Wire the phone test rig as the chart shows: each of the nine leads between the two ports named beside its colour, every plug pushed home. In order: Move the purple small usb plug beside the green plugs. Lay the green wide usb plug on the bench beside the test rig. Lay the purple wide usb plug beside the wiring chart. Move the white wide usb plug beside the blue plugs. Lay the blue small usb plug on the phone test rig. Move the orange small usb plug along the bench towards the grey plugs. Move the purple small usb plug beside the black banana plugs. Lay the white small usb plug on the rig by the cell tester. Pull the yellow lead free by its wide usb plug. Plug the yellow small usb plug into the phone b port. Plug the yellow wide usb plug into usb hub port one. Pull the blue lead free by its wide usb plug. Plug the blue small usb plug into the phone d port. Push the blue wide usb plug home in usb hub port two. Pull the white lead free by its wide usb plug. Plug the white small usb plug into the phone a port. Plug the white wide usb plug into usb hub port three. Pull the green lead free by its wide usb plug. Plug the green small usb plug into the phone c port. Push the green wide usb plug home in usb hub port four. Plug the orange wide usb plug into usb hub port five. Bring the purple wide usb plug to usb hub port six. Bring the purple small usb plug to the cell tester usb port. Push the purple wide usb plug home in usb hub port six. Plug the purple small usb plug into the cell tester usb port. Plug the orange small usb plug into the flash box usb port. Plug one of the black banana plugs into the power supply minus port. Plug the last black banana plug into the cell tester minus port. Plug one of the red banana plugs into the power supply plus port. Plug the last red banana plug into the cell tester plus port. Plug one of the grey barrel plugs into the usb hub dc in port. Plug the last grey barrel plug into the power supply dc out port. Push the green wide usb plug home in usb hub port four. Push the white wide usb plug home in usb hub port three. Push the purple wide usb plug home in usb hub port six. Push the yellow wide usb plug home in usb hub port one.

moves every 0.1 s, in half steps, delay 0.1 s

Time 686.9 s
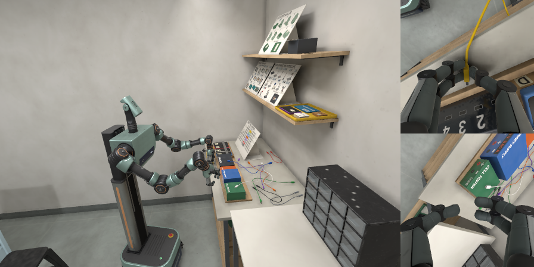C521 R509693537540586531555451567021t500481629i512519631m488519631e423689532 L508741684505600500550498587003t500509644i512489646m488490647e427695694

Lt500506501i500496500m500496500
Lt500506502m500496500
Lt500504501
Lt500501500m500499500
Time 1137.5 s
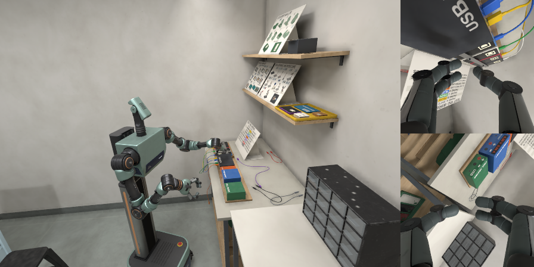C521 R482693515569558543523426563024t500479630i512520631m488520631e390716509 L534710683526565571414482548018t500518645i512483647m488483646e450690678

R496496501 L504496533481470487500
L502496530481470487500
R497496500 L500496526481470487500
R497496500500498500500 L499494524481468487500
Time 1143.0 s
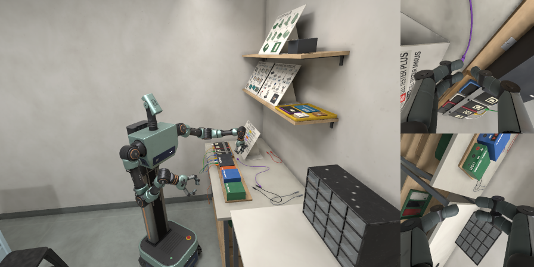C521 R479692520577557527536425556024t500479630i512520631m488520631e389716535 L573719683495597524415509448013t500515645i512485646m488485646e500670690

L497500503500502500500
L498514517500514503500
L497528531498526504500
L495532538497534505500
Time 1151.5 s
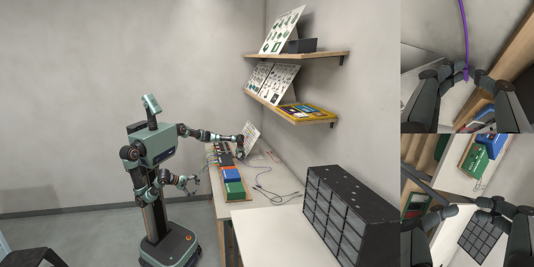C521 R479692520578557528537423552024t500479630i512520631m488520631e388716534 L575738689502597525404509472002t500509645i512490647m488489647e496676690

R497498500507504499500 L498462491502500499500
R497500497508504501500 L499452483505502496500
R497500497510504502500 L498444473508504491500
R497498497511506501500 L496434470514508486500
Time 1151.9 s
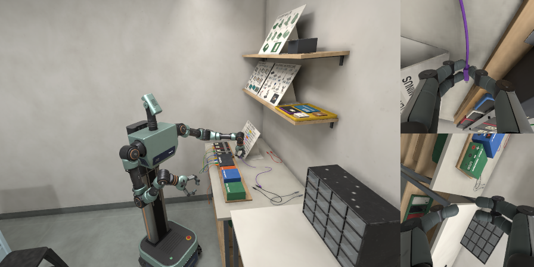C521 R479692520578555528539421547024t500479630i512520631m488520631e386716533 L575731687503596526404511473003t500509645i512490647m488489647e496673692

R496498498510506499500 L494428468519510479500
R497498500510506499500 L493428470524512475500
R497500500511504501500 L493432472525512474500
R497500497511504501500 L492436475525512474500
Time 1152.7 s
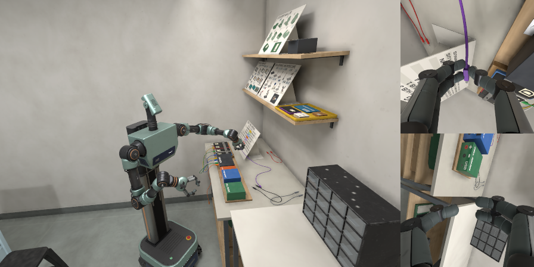C521 R479692519580552530544415530024t500479630i512520631m488520631e383716530 L575704676539577551412547497003t500509645i512490647m488489647e494662701

R497498497511504501500 L494430477521510469500
R496500498511504501500 L494424474520510468500
R497498497510506499500 L494422474518510469500t500486494
R496498498510506499500 L495422473518510472500t500485493
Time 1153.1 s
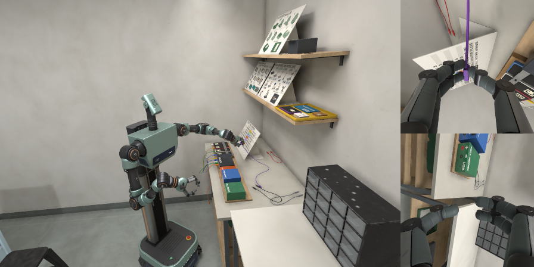C521 R479692519580550532546414522024t500479630i512520631m488520631e381716528 L575689671558557558424564513003t500509645i512490647m488489647e494661701

R497498500511504501500 L495420473518508472500t500484492i500514494m500514494
R497500497511504501500 L495420473517506473500t500482491i500515494m500515494
R497500497511506501500 L497422474516506476500t500481490i500516493m500516493
R496498498511506501500 L497418474520504478500
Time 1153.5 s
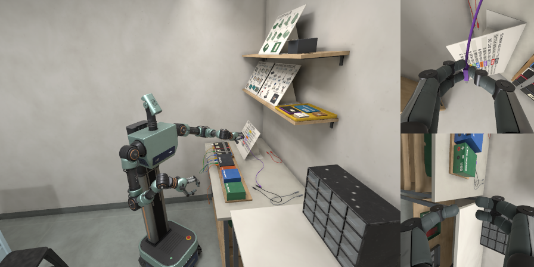C521 R479692519581549533547413513024t500479630i512520631m488520631e379716527 L575673665571537560439575525002t500509645i512490647m488489647e494669697

R496498498511504501500 L497418474523502481500
R497500497511504501500 L498420473526500484500
R497500497511504501500 L498420473528498487500
R497498497511506501500 L497420474529496488500
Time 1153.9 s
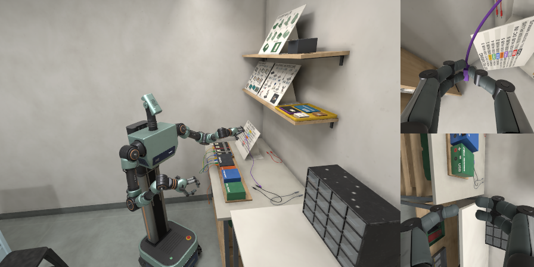C521 R479692518582547533548412504024t500479630i512520631m488520631e377715526 L575656660576518562450578538002t500509645i512490646m488489647e496683684

R496498498511506501500 L498420476529496491500
R497498500511504501500 L496418477527494495500
R497498500511504501500 L495418475526492500500
R497498497511504501500 L494418474523492502500
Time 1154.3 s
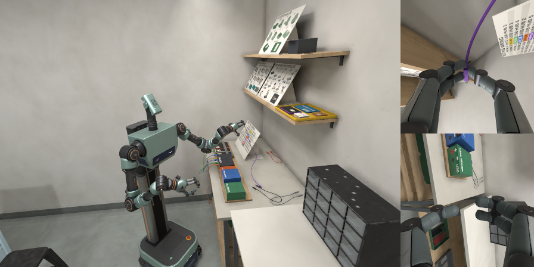C521 R479692518583545534549413495024t500479630i512520631m488520631e375715525 L575639655575501567453572551002t500509645i512490646m488489647e499691665

R497498497511504501500 L491416474519492505500
R496498498511504501500 L488418476516492507500t500486493i500511495m500512495
R497498500511506501500 L488418476515492508500t500486494i500511496
R497498500511506501500 L488416479512492511500
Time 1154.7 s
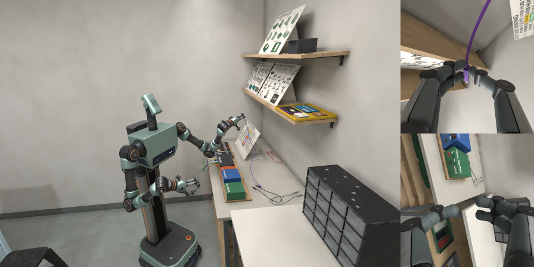C521 R479692517583543535550414487024t500479630i512520631m488520631e373715523 L573622649570495571447562558002t500509645i512490646m488489647e505690644

R497498500511504501500 L486418480510492512500m500511495
R496498498511504501500 L483418480512494514500
R496498498511504501500 L483418480511494517500
R496498498511504501500 L482416481511496517500
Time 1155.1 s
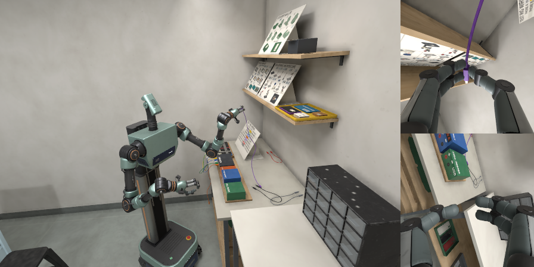C521 R479692517584541536550416478024t500479630i512520631m488520631e371714522 L571604645567495574438552559003t500509646i512490647m488489647e510680625

R499498498510504499500 L479422484512496514500
R499496498506502501500 L484452490508498509500
R498498501 L493480498
R498498501500500500500
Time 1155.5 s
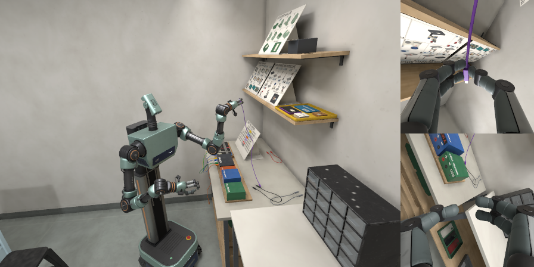C521 R479691516585539536550418471024t500479630i512520631m488520631e369714521 L568590641565497576432541561003t500509646i512490647m488489647e513667612

R500498503
hold
hold
L496498501
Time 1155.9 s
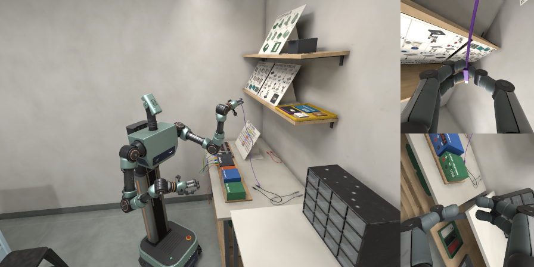C521 R479691517585539536550419471024t500479630i512520631m488520631e369714521 L568590641565497576431540561003t500509646i512490647m488489647e513667612

hold
hold
R497498500506502501500 L486466496505500506500
R497498500508504501500 L474434488510500512500
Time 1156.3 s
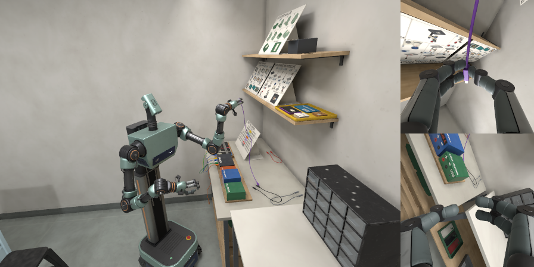C521 R479691517585539536550419471024t500479630i512520631m488520631e369714521 L568590641565497576431540561003t500509646i512490647m488489647e513667612

R496498498511506501500 L465416483513500518500
R496498498511504501500 L462422482513502518500
R496498498511504501500 L460422486514502517500
R497498500511504501500 L463426487516504516500
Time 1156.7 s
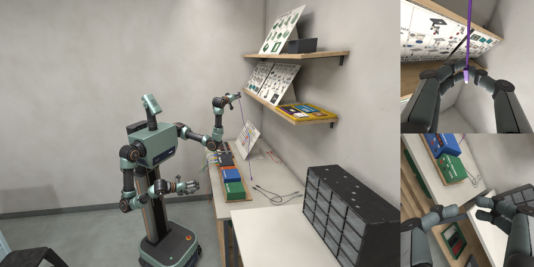C521 R479691516586537536550421463024t500479630i512520631m488520631e368714521 L562575638566498575428527564003t500509646i512490647m488489647e512654603

R499498498511504501500 L474434475513512513500
R499498498511504501500 L488448461506520508500
R499498498511504501500 L501458442503530503500
R497498500511504501500 L509466430500536500500
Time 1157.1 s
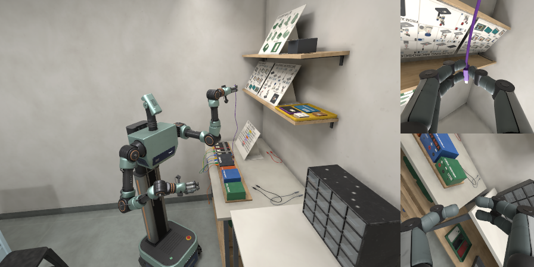C521 R479691516586535537549425455024t500479630i512520631m488520631e366713520 L557562632572499570431515571003t500509646i512490647m488489647e509641595

R497498500511506501500 L511468423502538499500
R497498500511506501500 L507466421500540497500
R499496498511504501500 L503466419500540497500
R499498498511504501500 L499462418502540496500t500486493
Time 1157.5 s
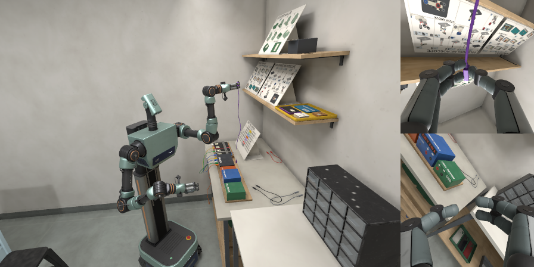C521 R479691515587532536548430447024t500479630i512520631m488520631e364713520 L560555615588498548453514587003t500509646i512490647m488489647e505635590

R497498500511504501500 L495462416505538496500
R497498500511504501500 L491462414505540496500t500485493i500512495m500512495
R497498500511504501500 L487462412503540495500t500486493
R497496500511504501500 L484462412503540495500t500484492i500513494m500513494
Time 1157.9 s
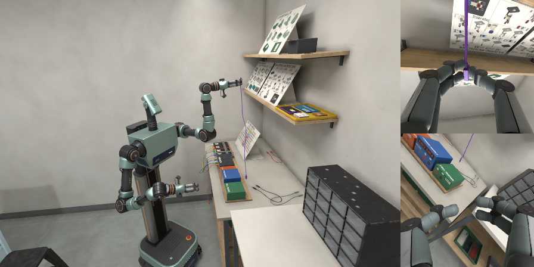C521 R479691515588530536547435440024t500479630i512520631m488520631e363712519 L559547596598495521479513597002t500509645i512490647m488489647e500629586

R499496498511504501500 L480462410505540496500t500486493i500512495m500512495
R499498498511504501500 L477466413505538496500t500484492i500513494m500513494
R500498500511504501500 L473466411505540496500t500483491i500514494m500515494
R498498501511504501500 L469466409506540495500t500484492i500513494m500513494
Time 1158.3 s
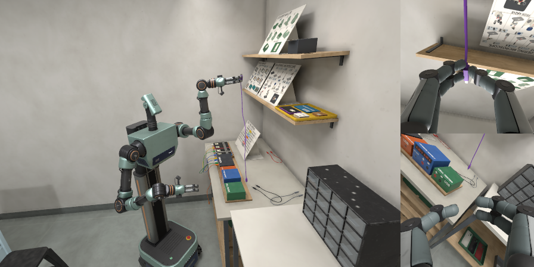C521 R478691514589528536546441434024t500479630i512520631m488520631e361712518 L556540576599492494507510599002t500509645i512490647m488489647e497623583

R497498500511504501500 L465468412506540495500t500483491i500514494m500514494
R497498500511504501500 L463470411506540495500t500481490i500516493m500516493
R499496498511504501500 L461474415505538496500
R499498498511504501500 L459476417506538498500
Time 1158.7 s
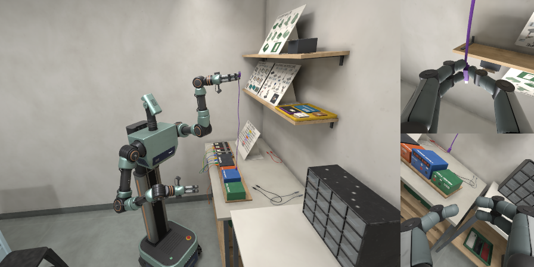C521 R478690514590526536544447427024t500479630i512520631m488520631e360711518 L549533555593490465535505593002t500509645i512490647m488489647e493618582

R497498500511504501500 L459478417506540498500
R498498501511504501500 L456480419506540498500
R498496501511504501500 L453484422506540501500
R500498500511504501500 L453486425506540501500
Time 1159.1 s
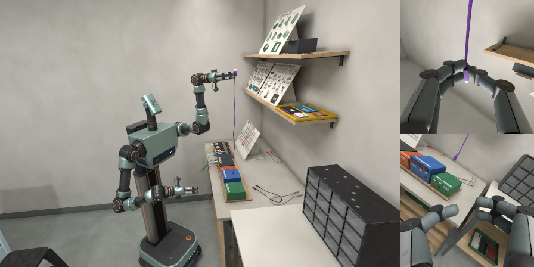C521 R478690513591524535542454422024t500479630i512520631m488520631e359711518 L540529536580491441560501580002t500509645i512490647m488489647e491612582

R499498498511504501500 L451488426506540501500
R497498500511504501500 L455492431507538502500
R497498500511504501500 L455494436507538502500
R498498501510504499500 L460494445504534502500
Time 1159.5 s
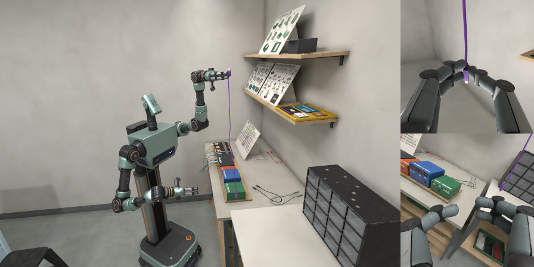C521 R478690512591521535540461417024t500479630i512520631m488520631e357711518 L530527519561495421579499561002t500509645i512490647m488489647e489607583

R498498501508504501500 L464496454503532503500
R498498501508502501500 L467496460503530503500
R500498500507502499500 L469496466501526502500
R500498500507502499500 L472496469501524502500t500486493i500511495m500512495
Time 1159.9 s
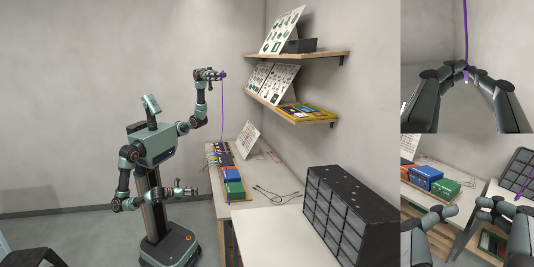C521 R478690512592519534539467414024t500479630i512520631m488520631e356711518 L521527507541499409591499541002t500509645i512490647m488489647e488602585

R498496501506502501500 L475498474501520502500
R498496501504502502500 L478496480501518502500
R498498501503502500500 L482498484500516500500
R498498501503502500500 L484498487500512500500
